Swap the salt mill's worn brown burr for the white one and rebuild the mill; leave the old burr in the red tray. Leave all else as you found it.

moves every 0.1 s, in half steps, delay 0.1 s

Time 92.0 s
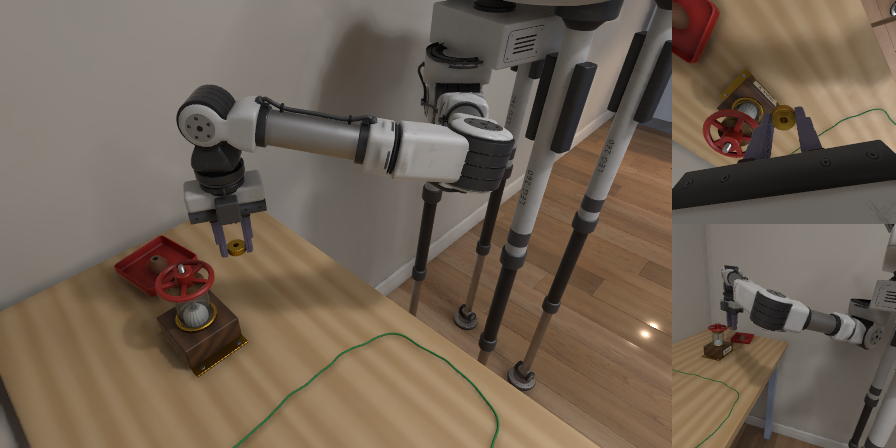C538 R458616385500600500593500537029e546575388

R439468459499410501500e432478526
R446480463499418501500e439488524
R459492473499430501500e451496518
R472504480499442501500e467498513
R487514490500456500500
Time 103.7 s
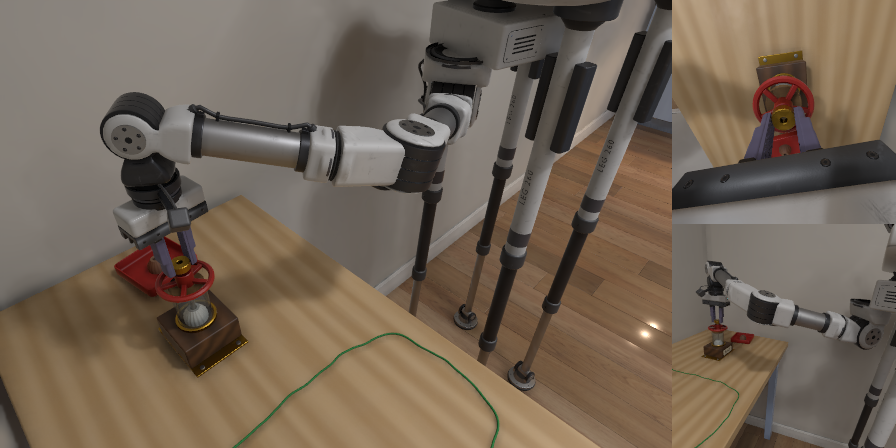C538 R441616375500600501427500431027e526579393

R503498494497616500500
R503498494497616500500
R501498496499616499500e501496501
R501498496499618501500
R500498494499618501500
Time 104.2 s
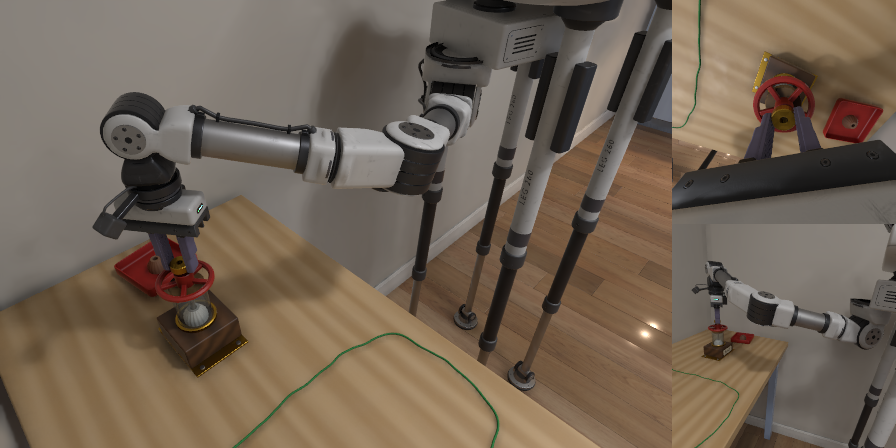C538 R441616375500600501404500527027e526580393

R500498494499616499500e499502501
R500498494499612501500
R499498496499580501500
hold
R499498496499508501500
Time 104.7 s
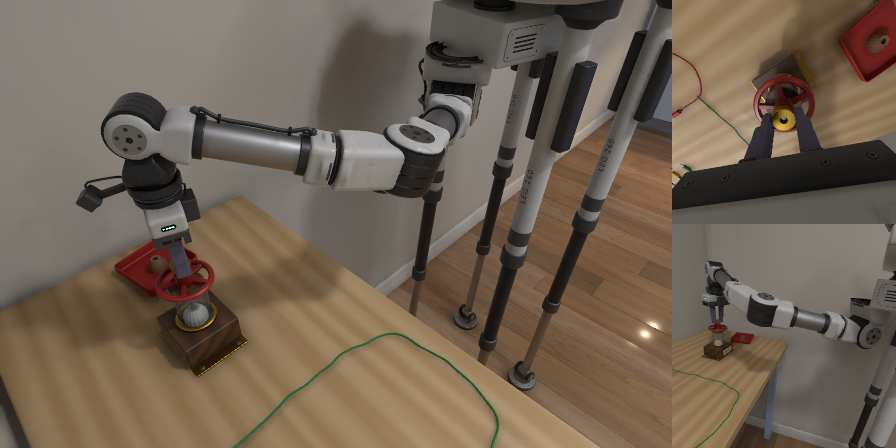C538 R441616375500600501459500591027e526581393

hold
hold
R500500500500500500500
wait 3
R500500500500500500510
hold
hold
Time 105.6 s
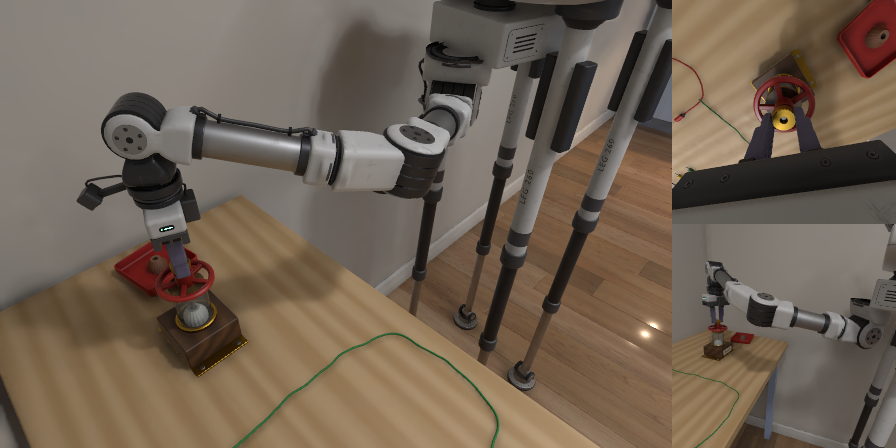C538 R441616375500600500461500592027e526581393

hold
R500500500
R499500499500488500500e501488501
R499498499500472500500e506476503
R500496500500442500500
